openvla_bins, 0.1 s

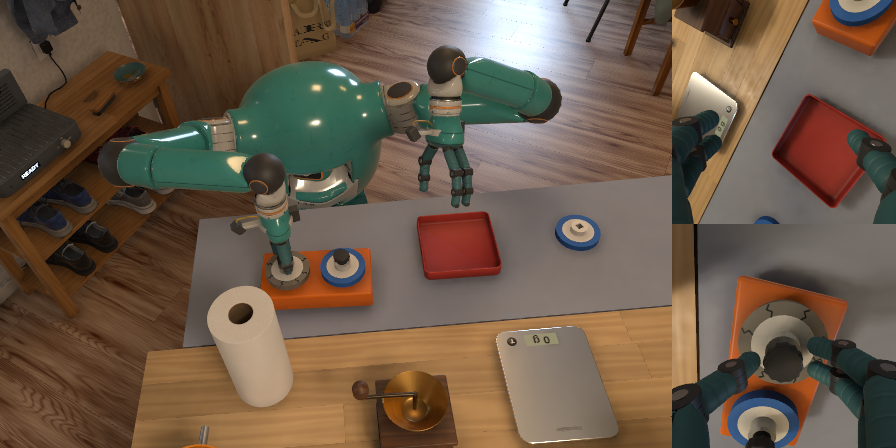R -104 67 1259, 8 66 75, -27 -71 65, 39, tips 0 -29 146, 12 27 146, -12 28 146. L 203 -63 1204, 1 96 29, -42 -26 87, 108, tips 0 63 145, 12 -62 147, -12 -62 147. Base. Camera 1980, -9 -66 -75

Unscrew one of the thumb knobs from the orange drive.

128 129 128 131 157 160 68 128 131 128 128 126 128 128 125 128 128 128 128 128 128 128 218 128 128 128 128 128 128 128 128 128 128 128 128
